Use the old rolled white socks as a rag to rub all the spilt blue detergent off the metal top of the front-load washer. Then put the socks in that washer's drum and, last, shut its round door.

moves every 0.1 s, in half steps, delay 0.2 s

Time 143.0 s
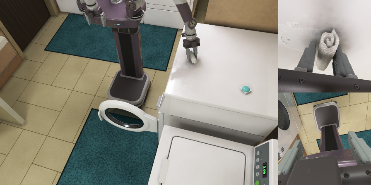C555 R416739555499600500405500530094e394648611 L573780509510589456598500521036e529677561

L542506489
L525506475
L499506466
L474506464
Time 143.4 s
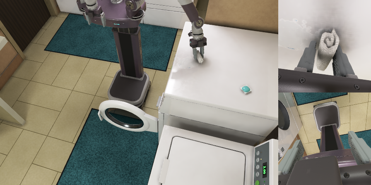C555 R416739555499600500405500530094e394648611 L582780507510589456598500521036e534681560

L449506470
L434506477
L427506484499500502500
L427504486
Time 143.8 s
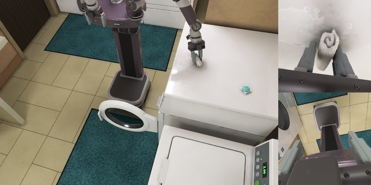C555 R416739555499600500405499530094e394648611 L574780501511589456598499521036e529679556

L427504486
L427504486
L428506488
L432506494
